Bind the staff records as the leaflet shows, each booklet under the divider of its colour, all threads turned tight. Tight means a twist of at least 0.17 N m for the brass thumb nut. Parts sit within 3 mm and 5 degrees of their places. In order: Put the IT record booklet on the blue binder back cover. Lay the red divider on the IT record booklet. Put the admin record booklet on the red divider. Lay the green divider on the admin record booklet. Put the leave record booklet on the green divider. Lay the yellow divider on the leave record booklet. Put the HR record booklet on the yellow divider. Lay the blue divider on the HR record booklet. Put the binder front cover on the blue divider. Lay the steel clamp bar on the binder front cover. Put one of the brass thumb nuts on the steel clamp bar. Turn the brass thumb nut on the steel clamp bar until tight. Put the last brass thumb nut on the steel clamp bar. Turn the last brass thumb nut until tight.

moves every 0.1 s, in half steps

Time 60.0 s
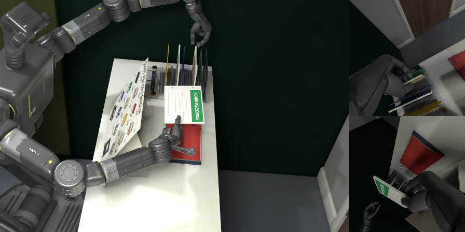C543 R533795560520475595515596522001t515537624i523553625m505552624r490543556l478542551e445784479 L552775666478597488402478501008t515465624i523442625m506442625r490460566l479461559e464741672

R516618501484504515500 L544560569530504443500
R511608504485504514500 L536572558524502445500
R507594510489502508500 L529582546517502452500
R501580512 L521588532511502462500
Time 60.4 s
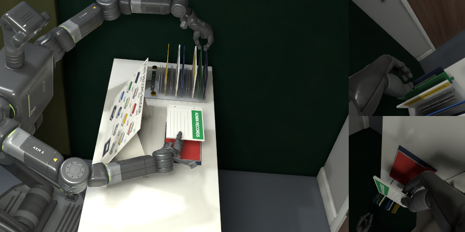C543 R536816562523486596507599513001t515537624i523553625m505552625r490543556l478542551e447790486 L560789677511599503401511502008t515465624i523442625m506442625r490460566l479461559e454749686

R498556511498500501500 L510586520508502474500
L503574510505500484500e488528517
R497502500 L500552503e496512505
L497524500
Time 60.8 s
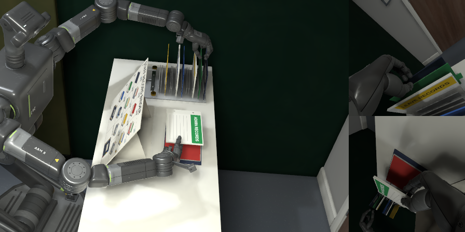C543 R536822563523487596507599512001t515537624i523553625m505552625r490543556l478542551e447793489 L562803680520598506402520502008t515465624i523442625m506442625r490460566l479461559e451756691

hold
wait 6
R497496500
hold
Rt501524490m500491496
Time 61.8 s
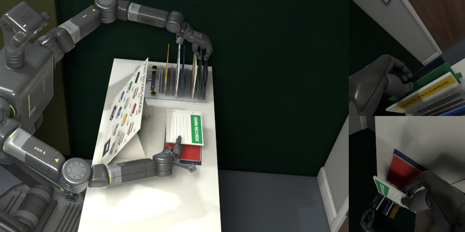C543 R536822563523487596507599512001t515537624i523553625m505552625r490543556l478542551e447793489 L562803680520598506402520502008t515465624i523442625m506442625r490460566l479461559e451756691

R499496498
R497498500500502500500 L499498498
R498510504496504498500 L499508498500500507500
R498520507489506496500 L499518498501500512500
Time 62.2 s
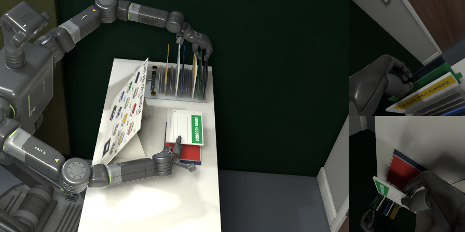C543 R536823563524488596507599511001t514537624i523553625m505553625r490543556l478542551e447793489 L562804680519598506402519502008t515465624i523442625m506442625r490460566l479461559e451756690

R498518504492506496500 L498522497501500512500
R498506501 L496520498
L496512498
hold
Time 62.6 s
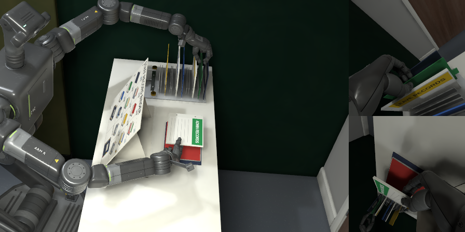C543 R536825564527491596509599507001t514537624i523553625m505553625r490543556l478542551e447794488 L562808680514599507401514503008t515465624i523442625m506442625r490460566l479461559e453756689

Lm500499501
hold
hold
hold
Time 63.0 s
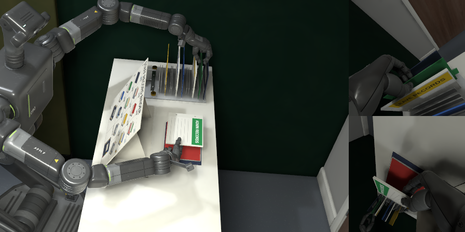C543 R536825564527491596509599507001t514537624i523553625m505553625r490543556l478542551e447794488 L562808680514599507401514502008t515465624i523442625m506443625r490460566l479461559e453756689

R498498497500498500500 Lm500498500
R498500497
R498502497500498500500 Lm501498501
R497502500502498499500
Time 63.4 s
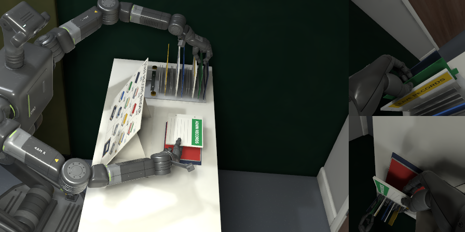C543 R536826564526491596509599507001t514537624i523553625m505553625r490543556l478542551e447794489 L562808680514599507401514502008t515465624i523442625m506442625r490460566l479461559e453756689

R497502500
R499502498 Lm500498501
R499502498
R502500499
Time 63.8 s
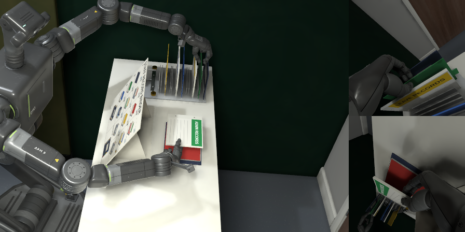C543 R536827564525491596509599507001t514537624i523553625m505553625r490543556l478542551e447794490 L562808680514599507401514502008t515465624i523442625m507442625r490460566l479461559e453756689

R499498498
R498498497
R495498496500500500500
R493498498 Lm500497501
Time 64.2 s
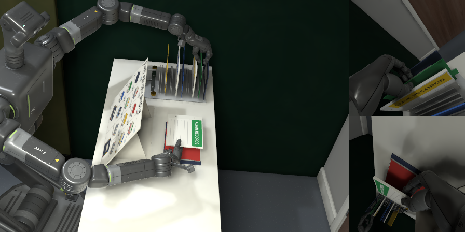C543 R536827563525491596509599507001t514537624i523553625m505553625r490543556l478542551e447795490 L562808680514599507401514502008t515465624i523442625m506442625r490460566l479461559e453756689

R494498502
R497498502
R500500503
R503500500
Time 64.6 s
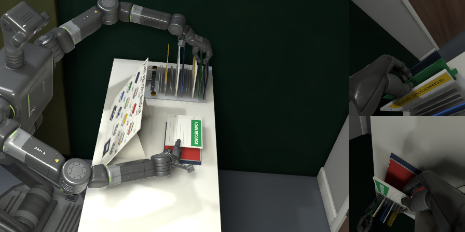C543 R536828564525491596509599507001t514537624i523553625m505553625r490543556l478542551e447795490 L562808680514599507401514502008t515465624i523442625m506442625r490460566l479461559e453756689

R499502498
R498502497
hold
hold
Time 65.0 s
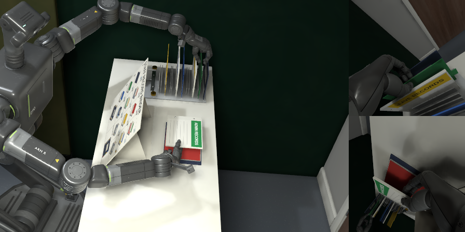C543 R536828564525491596509599507001t514537624i523553625m505553625r490543556l478542551e447795490 L562808680514599507401514502008t515465624i523442625m506442625r490460566l479461559e453756689

R497498500
hold
hold
hold
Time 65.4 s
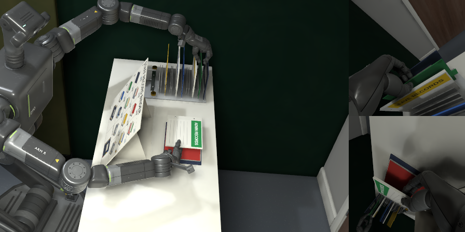C543 R536829564525491596509599507001t514537624i523553625m505553625r490543556l478542551e447795490 L562808680514599507401514502008t515465624i523442625m506442625r490460566l479461559e453756689

R499498498492500503500e508480501 Lt500499500i500501500m500501501
R499498498483502508500t500523490i499490496 Lt500496500i500504500m500504500
R498498501474502509500 Lm500505500
R497500502472500509500t500522491i498491496m500492496 Lt500497500i500504500m500505499
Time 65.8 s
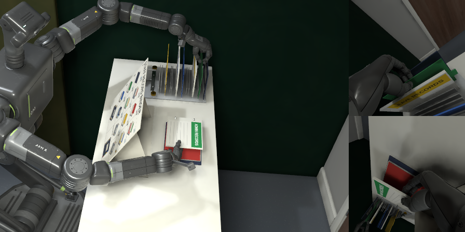C543 R536829564526501597505600497001t514537624i524553625m505553625r490543556l478542551e449790490 L562808680515599507401514502002t515462624i523445625m506446625r490460566l479461559e453757689

R497502502469500508500t500521491 Lt500497500i500504500m500504500
R498502501466502508500 Lt500501500i500504500m500499500
R498502501466502508500 Lt501494498i499502499m500502499l500499500
R498502501468502507500 L497496500t502486495i499504498m499506497r500500497l501499498
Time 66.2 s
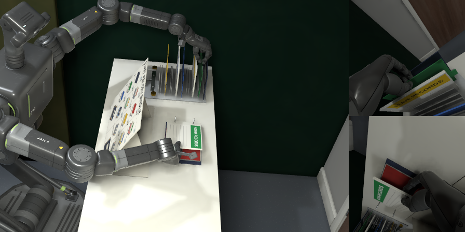C543 R536831564526524594499597476001t514538624i523554625m505554625r490543556l478542551e452782494 L562808680515599507401514502000t515462624i524448625m506447625r490460566l479461559e453756689

R498504501476500505500t501519492 L499484498502500509500t502480492i498506496m499509495
R498504501 L500468500500500517500t502482493i498507497r500500497l501500497
L502446496500502520500i498508496m500509495r500500497
L499434496502500519500i499508497l500500498
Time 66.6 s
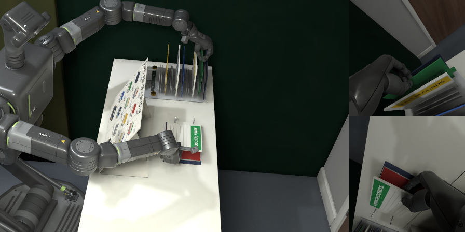C543 R536833564525534591497594466000t514539624i523554625m505554625r490543556l478542551e453779497 L562803680506600507400505503000t515459623i523447625m506448625r490460562l479461556e457754685

L499434496501500512500r500500497l500500498
L496446498l500499498
L497468500r500499497l500499498
L497484500
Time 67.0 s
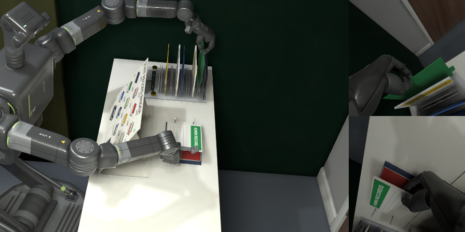C543 R536832564525534591497594466000t514539624i523554625m505554625r490543556l478542551e453779497 L562793680501600507400500503000t516460624i524448625m507448625r490459559l479460553e459751681

Lt501483493r500499498l500499498
hold
hold
Rt501518494m500490495 Lr500499499l500499499
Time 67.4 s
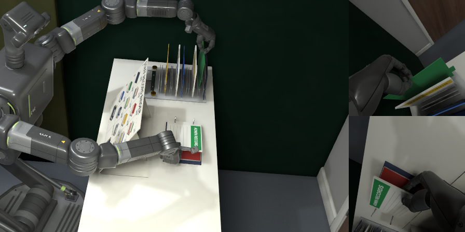C543 R536833564525534591497594466000t514539624i523554625m505554625r490543556l478542551e453779497 L562793680500600507400500503000t516460624i524448625m507448625r490459557l478459552e460751681

hold
hold
hold
hold
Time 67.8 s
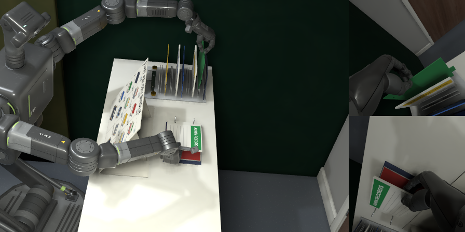C543 R536832564525534591497594466001t514539624i523554625m505554625r490543556l478542551e453779497 L562793680500600507400500503000t516460624i524448625m507448625r490458556l478458551e460751681

hold
Rt501516494 L497466492e504482489
Rt500507498i499496499m500496498 L495432486
R496494498t500499500i500501500m500501500 L492390476498498501500
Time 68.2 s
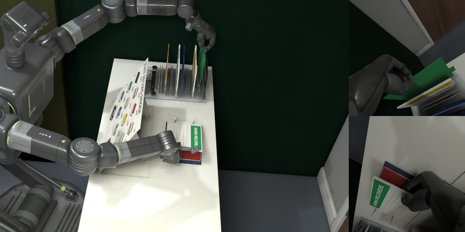C543 R536832565525534591497594466001t514538624i523555625m505554626r490543556l478542551e453778497 L562788679501600507400500503000t516460624i524448625m507448625r490458556l478458551e460748680

R495494494 L484374472496496505500
R495492486t500498500i500501500m500501500 L469360471492488509500
R495490476t500498500i500502500m500502500 L448364474484478515500e500434460
R491486462t500496500i500504500m500504500 L423376480476470521500
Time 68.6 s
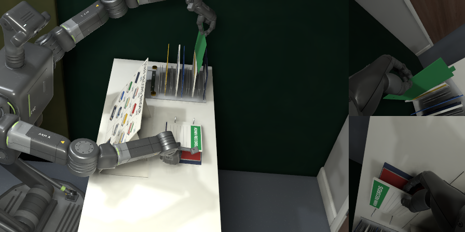C543 R536832563525534591497594466006t514536624i524557626m505557626r490543556l478542551e453778495 L557764674495600501400495495000t516460624i524448625m507448624r490458556l478458551e461738674

R488480454t500491500i500511500m500511499r500500503l500498504 L405388483466464525500
R487462452500496497500t501487500i500515499m500514499r500499504l500499503 L391406481456466525500
R485440464504490495500m501512499r500498507l501498506e488472464 L382420475448470524500
R478408474508478491500i500505500m501506500r500499504l501499504e488466464 L379438465443478517500
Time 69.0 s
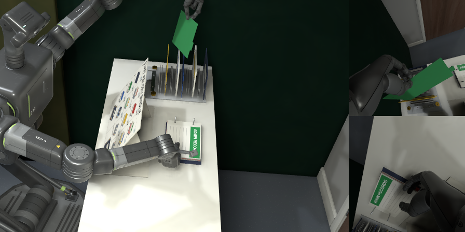C543 R534825554523533592499594466032t515524624i524572625m506571625r490541561l478540555e450775487 L538745669483594472405476478000t516460624i524448625m507448624r490458556l478458551e453730677

R470386480516464488500m501501500r500501503l500500503e488468467 L378450453439482515500
R465372486521454484500r500500502l500500502 L379468438439488515500
R461370494522448483500r500500502 L380484425442492519500
R460372503520446483500 L387508415449496525500e450568560
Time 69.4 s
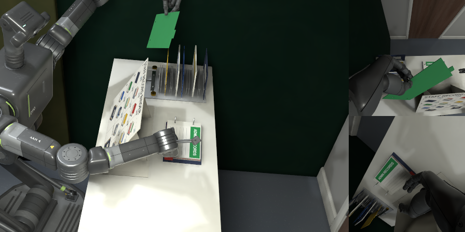C543 R527802552500521598516597480035t515522624i524572625m507572625r490541564l478539559e448769482 L515737657479575437411459482000t516460624i524448625m507448624r490458556l478458551e441738692

R456372508520446483500r500499501l501500501 L393530410457496537500e459560545
R452372513518446484500r500499501 L401550407470498550500
R448374517512450486500 L408566406480500557500
R440374520503456490500 L412576406489502563500
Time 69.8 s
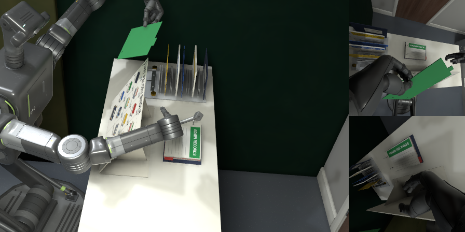C543 R517778554467512594529596498035t515522624i524572625m507572625r490540566l479539559e450762486 L495744639463551422427433491000t516460624i524448625m507448624r490458556l478458551e435748698

R431378524491464494500e500422530 L415582406493504565500
R414390529474474495500 L414578407498504564500
R401406538462482489500 L413572410500502557500
R391430548463482477500 L421550424500502540500
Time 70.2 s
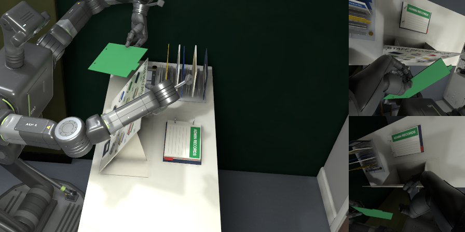C543 R502757560451526583535593491035t515522624i524572625m507572625r490540566l479539559e448747489 L479758622445530422459409494000t516460624i524448625m507448624r490458556l478458551e435752699

R393454557475478469500e471444481 L435530443501502524500
R413488554487480475500e481470484 L462512469498500511500
R442512543494488485500 L482506486
R472518523498494494500
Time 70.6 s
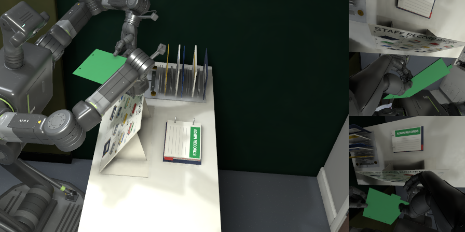C543 R485754570448545573551585484035t515522624i524572625m507572625r490540566l479539559e444739486 L470762615442523422469405494000t516460624i524448625m507448624r490458556l478458551e435754700

R489506508
hold
hold
hold
hold
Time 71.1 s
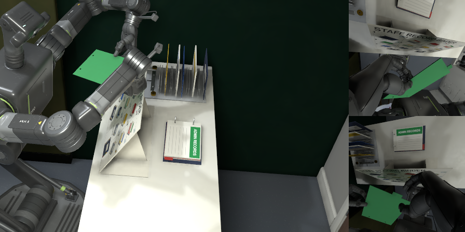C543 R483755571447545572552584485035t515522624i524572625m507572625r490540566l479539559e444739485 L470762615442523422470405494000t516460624i524448625m507448624r490458556l478458551e435755700

R499498498
R499500498
hold
hold
hold
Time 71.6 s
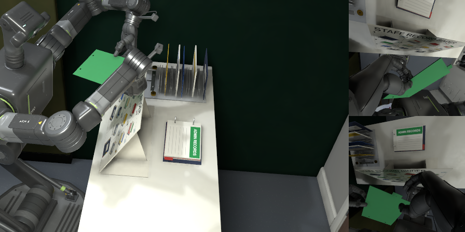C543 R484755571447545572552584485035t515522624i524572625m507572625r490540566l479539559e444740485 L470762615442523422470405494000t516460624i524448625m507448624r490458556l478458551e435755700

R497508502508498507500t500503500i500497500m500497500
R496516505516494515500t500505500i500495500m500495500
R496526508521492522500t500505500i500495500m500495500
R494526509524490522500t500505500i500495500m500495500
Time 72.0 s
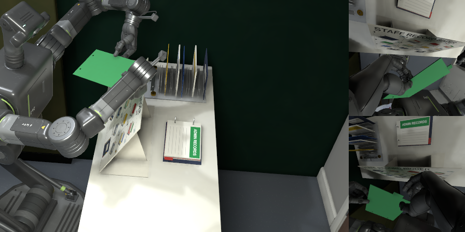C543 R483758572441532574543590495026t515527624i524567625m507567625r490540566l479539559e446745485 L470762615442523422470405494000t516460624i524448625m507448624r490458556l478458551e435755700

R492528513525490524500t500504500i500495500m500495500
R489528516524490522500t500504500i500495500m500495500
R481522524515494516500t500504500i500495500m500495500
R469514533t500504500i500494500m500495500
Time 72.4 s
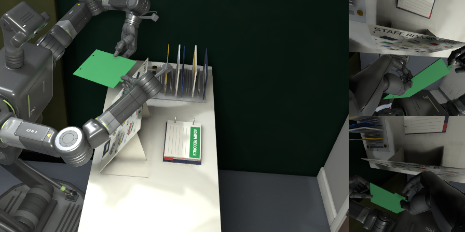C543 R481763576434514573531595510014t515532624i524561626m507561625r490540566l479539559e449755486 L470762615442523422470405494000t516460624i524448625m507448624r490458556l478458551e435755700

R465508536t500504500i500494500m500495500 Lt502482493i498507497m498509496r499499499
R467506532502500499500t500504500i500494500m500495500e500500500
R477504520t500505500i500494500m500495500e500496500 Le497492500
Rt500505500i500494500m500495500
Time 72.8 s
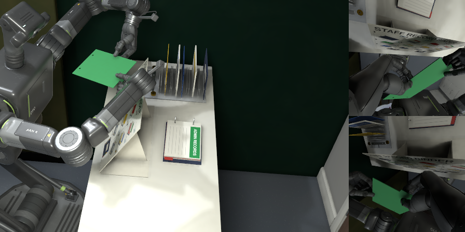C543 R476764582434514574531595510002t515537625i524554626m507555625r490540566l479539559e449756486 L470762615442523422470405494000t516460624i524447625m506448625r490457556l478458551e435754700

Rt500505500m500495500
Rt500502500m500499500
Rt501507497i499495498m499497498l500500499
Rt501515494i498492496m499495496r500500497l500500497
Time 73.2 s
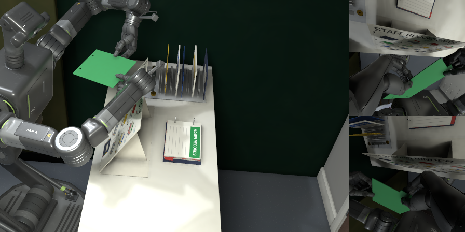C543 R476764582434514574531595510000t515538625i524552626m506552625r490540566l479539559e449756486 L470762615442523422470405494000t516460624i524448625m506448625r490457556l478458551e434753700

Rt502519492i497490495m499492495
Ri497490496r500500497l501500497
Rm500493497r500500497l501501498
Ri497489496l501501498
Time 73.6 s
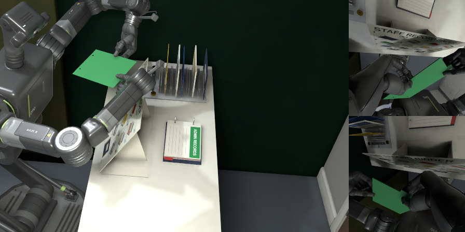C543 R476764582434514573531595510000t515540624i524552626m507552625r490540561l479540555e449756486 L470762615442523422470405494000t516460624i524448625m506448625r490457556l478458551e434753700

Rr500500497l500500498
Lt501491497i499503499m500504498
Rr500501497l500500498 Lt500499500i500500501m500501500
Lt500501500i500499500m500499500
Lt500501500i500498500m500498500
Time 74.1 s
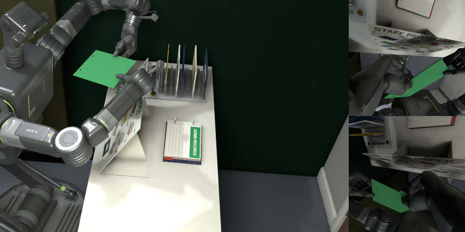C543 R476764582434514573531595510000t515540624i524551626m507552625r490541558l479540553e449756486 L470762615442523422470405494000t515462624i524447625m507447625r490457556l478458551e434754700

Rr499501498l500501499 Lt500501499i500497499m500498499
Lt500502500i500497500m500497500
Lt500503500i500497500
Rr500502499l500501499 Lt500502500m500496500r500501502l500501501
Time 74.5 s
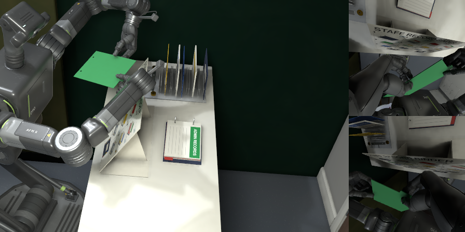C543 R476764582434514573531595510000t515539624i524551626m507552625r490542556l478541552e449756486 L470762615442523422470405494004t515463624i524444625m507444625r490457556l478458551e434754700

Li500498500m500497500r501503503l501503503
Lt500501500r500501505l500501504
L507494510502500499500i500498500r500501504l500500505
L523490530502502496500l501501504
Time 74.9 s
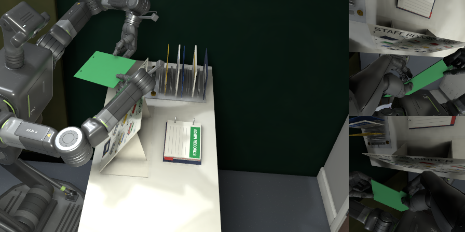C543 R476764582434514573531595510000t515539624i524551626m507552625r490543556l478542551e449756486 L471762615442524422469405494009t515465624i524441625m507441625r490459561l478460555e434753700

R503490488500504500500 L548490554504504485500r500500502l501501504
R512474466502512496500 L571494572507506472500r500500502l501501503
R537462445504526492500 L588502579511510462500r500500502
R569462431509542488500 L597508577513512453500r500500502
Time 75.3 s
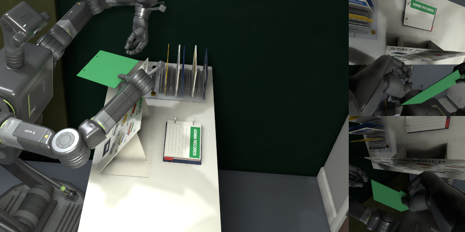C543 R479760577440515578534594509000t515539624i524551626m507552625r490543556l478542551e447754482 L483762628443535425455411492010t515465624i524440625m507441625r490459563l479461559e436752699

R599470429512554489500 L602514574516516448500r500500502
R614482432516558491500e477504460 L605518574518518447500r500500502e518482487
R620500443522558499500e487518472 L606520573526522451500e524472479
R621520452529554509500e498538487 L604522572533524458500e535466469
